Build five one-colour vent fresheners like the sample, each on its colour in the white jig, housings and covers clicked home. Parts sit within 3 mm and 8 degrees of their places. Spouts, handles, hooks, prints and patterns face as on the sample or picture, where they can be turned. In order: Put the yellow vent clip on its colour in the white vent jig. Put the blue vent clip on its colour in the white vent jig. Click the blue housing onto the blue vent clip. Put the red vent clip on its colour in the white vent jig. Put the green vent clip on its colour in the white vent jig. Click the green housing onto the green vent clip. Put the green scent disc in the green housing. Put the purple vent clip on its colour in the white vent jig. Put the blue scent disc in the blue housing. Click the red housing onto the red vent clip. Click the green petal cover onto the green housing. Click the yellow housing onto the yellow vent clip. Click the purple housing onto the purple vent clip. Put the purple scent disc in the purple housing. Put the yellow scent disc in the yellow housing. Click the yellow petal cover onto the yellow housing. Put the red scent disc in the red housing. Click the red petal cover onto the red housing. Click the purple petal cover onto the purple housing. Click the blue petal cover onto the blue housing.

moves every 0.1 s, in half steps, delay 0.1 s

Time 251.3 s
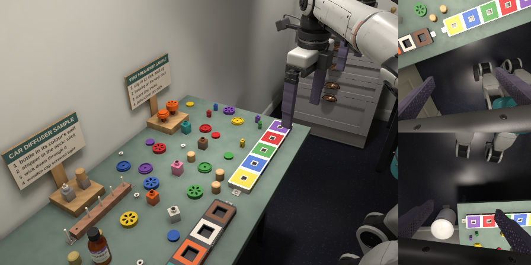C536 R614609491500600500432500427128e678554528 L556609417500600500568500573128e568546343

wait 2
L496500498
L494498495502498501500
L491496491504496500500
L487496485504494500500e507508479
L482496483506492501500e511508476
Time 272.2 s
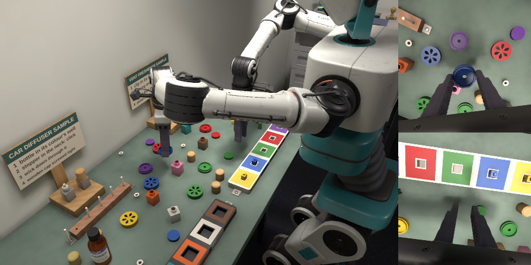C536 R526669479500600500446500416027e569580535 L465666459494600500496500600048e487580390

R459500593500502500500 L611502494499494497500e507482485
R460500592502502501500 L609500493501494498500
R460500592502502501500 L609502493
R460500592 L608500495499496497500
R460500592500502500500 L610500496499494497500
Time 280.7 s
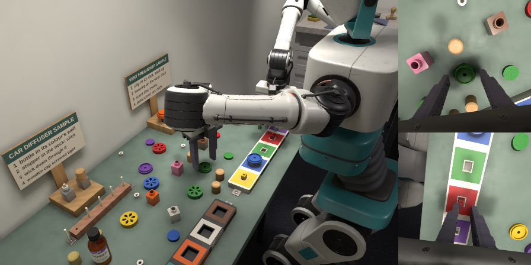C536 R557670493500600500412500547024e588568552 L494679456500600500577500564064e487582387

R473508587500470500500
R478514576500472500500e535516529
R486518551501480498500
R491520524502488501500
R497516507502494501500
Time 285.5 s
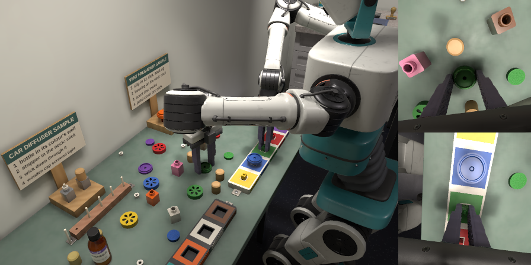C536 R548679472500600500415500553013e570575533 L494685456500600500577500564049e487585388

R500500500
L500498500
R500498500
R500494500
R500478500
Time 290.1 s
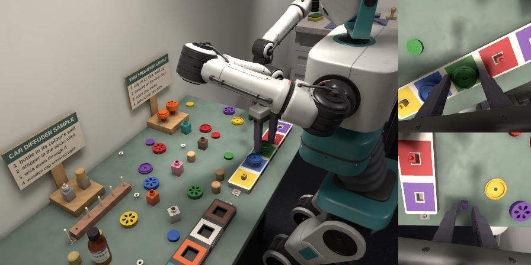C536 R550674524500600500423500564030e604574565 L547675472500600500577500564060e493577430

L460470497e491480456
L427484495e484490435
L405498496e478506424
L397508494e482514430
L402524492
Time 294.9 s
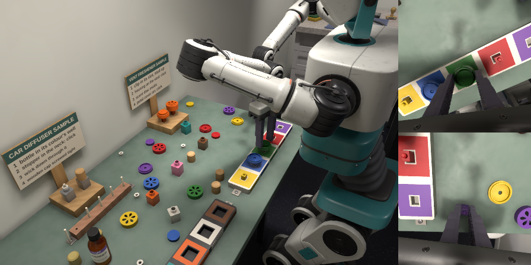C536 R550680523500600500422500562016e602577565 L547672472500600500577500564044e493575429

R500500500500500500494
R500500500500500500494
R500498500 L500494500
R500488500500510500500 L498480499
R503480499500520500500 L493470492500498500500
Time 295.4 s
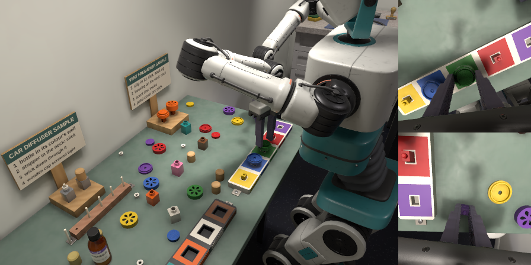C536 R550679523500600500424500565016e602576565 L547670472500600500577500564044e493574428

R504478495500526500500 L474476470500496500500
R508480493501530498500 L455486449500492500504
R509484491501532498500 L441494433500490500500e480496394
R511486490500532500500 L433498425500490500500e486500377
R514488489500530500500 L432500423499490502500
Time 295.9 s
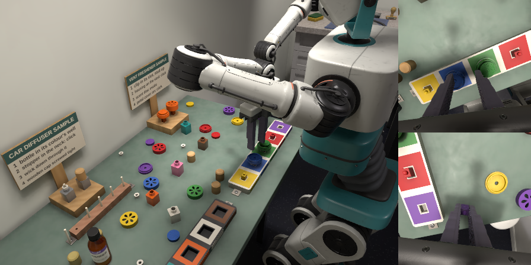C536 R552675522500600500442500582016e604573564 L536666460501600500573499569044e489572411

R515490487500530500500 L430500422499490502500
R515494487500530500500 L430500422499490502500
R515496487500532500500 L431502420497490501500
R516496485500532500500e497486492 L432500423497490501500
R516496485500530500500 L432500423497490501500
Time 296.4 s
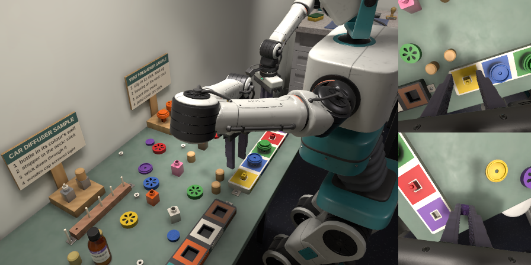C536 R556673518500600500471500596016e605570563 L516666437501600501565499576048e494582367

R516498485500530500500 L430500422497490501500
R517500486500532500500 L430502422497490501500
R517500486500530500500 L429500421499490502500
R516500485500530500500 L429500421499490502500
R516500485498532499500 L429500421497488501500
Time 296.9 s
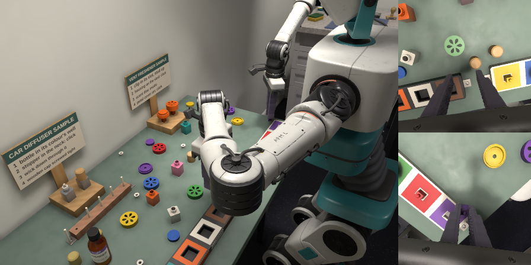C536 R560672514500600500497500600016e605568563 L499666418501600501558498581048e509595345

R515500487498532499500 L429500421497488503500
R517500486500530500500 L429500421497490503500
R517500486501530498500e493488490 L429500421497490501500
R516500485501530498500 L430506422497490501500
R515500487500532500500 L435516426499490502500
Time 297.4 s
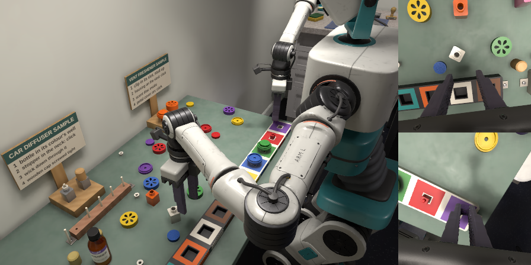C536 R565672510500600500526500596016e604566562 L481667397501600501550499587048e522604335

R516500485499532502500 L450536446499490502500e511510496
R516502485500530500500 L469556466497492501500
R512506488500524500500 L484554486
R510508492498518499500 L495540496
R506504496498510499500 L499518502e498490499
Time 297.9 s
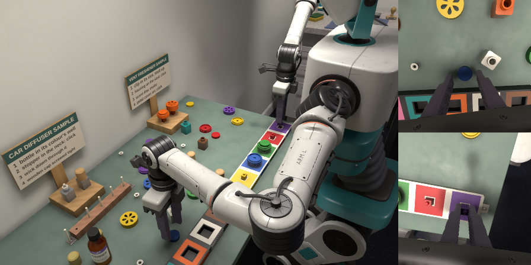C536 R569673507500600500551500586016e603565560 L471678387501600500544499590048e524606334

R503502499
L500500500
hold
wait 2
R500506500 L500508500
R500512500 L503518499500498500500
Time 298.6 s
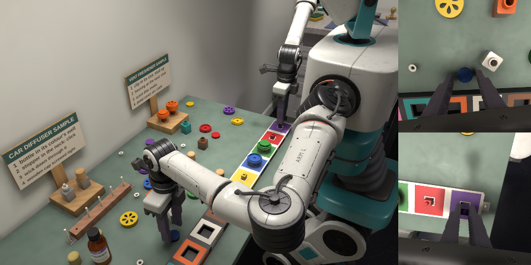C536 R569673507500600500553500585016e603565560 L471679387500600500544500590048e524604334

R500516500 L503520499
R500516500 L500514500500500500481
R500518500 L500508500
R500516500500500500511 L500504500
R500510500
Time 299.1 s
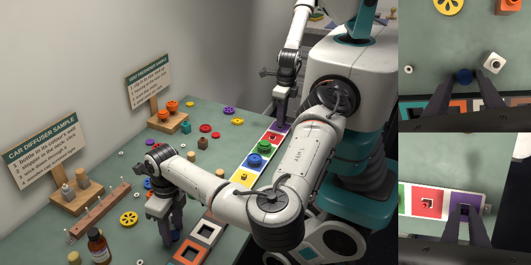C536 R569678507500600500553500585016e601568561 L472683387500600500544500590048e524604334

R500504500
hold
L500500500500500500494
hold
R500500500 L500494500
R500498500 L500478500
R500494500 L501458503
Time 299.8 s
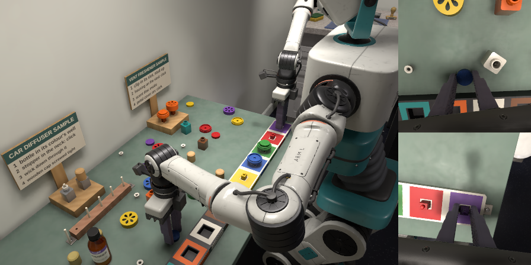C536 R569679507500600500553500585027e600569560 L472683387500600500544500590033e524604334

R500482500 L504436506
R498468499500498500500 L509424515
R484460501502494501500e510472492 L524442540500500500500
R467460505500492500500 L541470565
R439474507500488500500 L551490581
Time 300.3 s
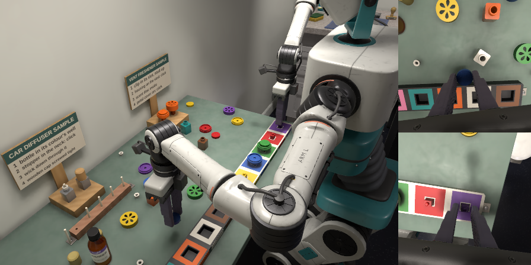C536 R568673507500600500551500586027e602565560 L474668391500600500544500590033e523604334

R417492508500484500537 L557498588
R407500510500482500500 L560500589
R405500511500482500500 L564502587
R405500511500482500500 L568500586
R403500510499482502500 L570500583e445462556
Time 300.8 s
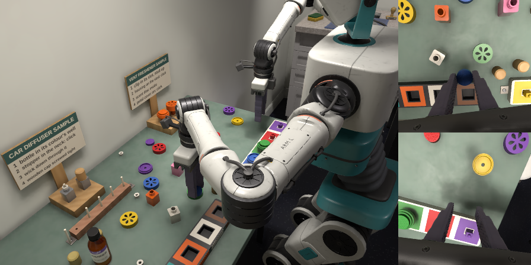C536 R546669509500600500539500592057e594568556 L490666414499600499544501590033e512597342

R405500511499482502500 L573500580
R405500511501482503500 L575500576
R405500511501482503500 L581502573
R405502511501482503500 L582500571e450460600
R404506513502482501500 L583500569e456460614
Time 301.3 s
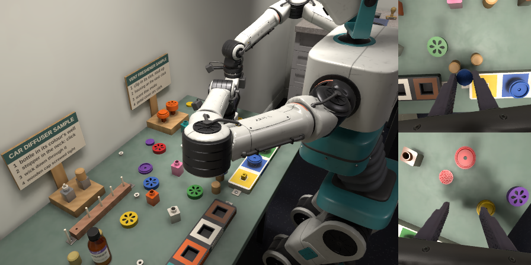C536 R520669512501600500522500598064e581576549 L510666435499600499544501590033e495587363

R406512512502482501500 L584500567e464466620
R419526509501484503500 L582504562e474476623
R437538508501486503500 L574508554e485486614
R462538507501490503500 L552512539
R485532504501494503500 L529516522
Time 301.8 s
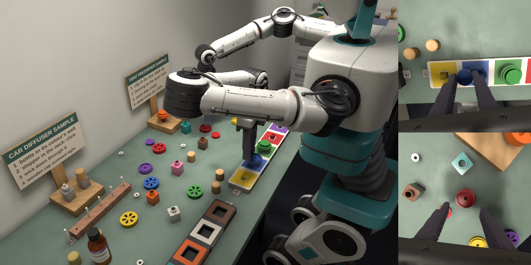C536 R498675515501600500507500600064e567589535 L532667451499600499544501590033e487578396

R494516504 L512510512
R499506502
hold
hold
R498512499 L498504499
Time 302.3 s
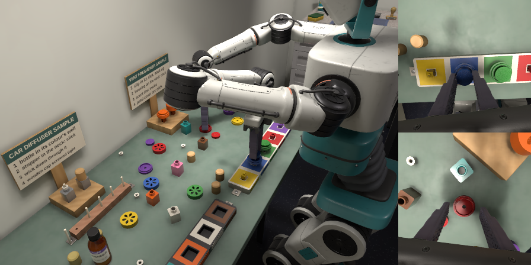C536 R496679515500600500504500600064e566592533 L536669454500600500544500590033e487579403

R499524497 L498510499
R501528498500498500500 L498512499
R500522500500498500475 L500512500500500500511
R500512500500500500500
L500504500
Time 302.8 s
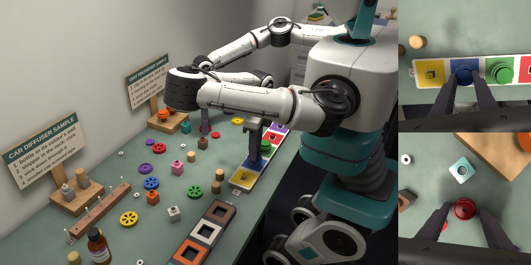C536 R496684515500600500503500600064e566595532 L536672454500600500544500590033e486581403

R500500500
L500500500
L500498500
hold
L500498500
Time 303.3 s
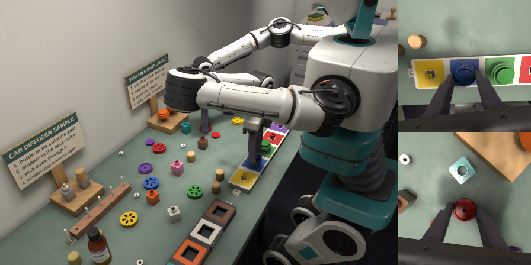C536 R496684515500600500503500600049e566595532 L536672454500600500544500590044e486581403

R500496500 L500494500
R503480497 L495484497
R510462493 L488476492
R533448486 L465476480
R559446477500502500500 L439482465500500500520
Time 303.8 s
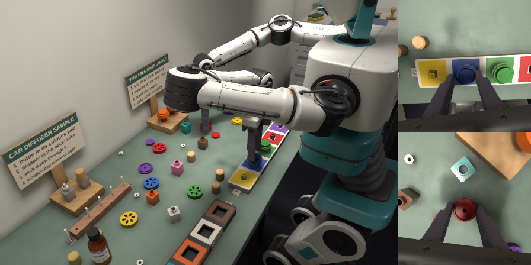C536 R497680514500600500503500600049e567592534 L535669454500600500544500590044e487579400

R581460467e539436544 L423492458e516510393
R593476461 L417498455e523514398
R599490462 L416500453
R599498462 L416500453
R600502460 L416500453
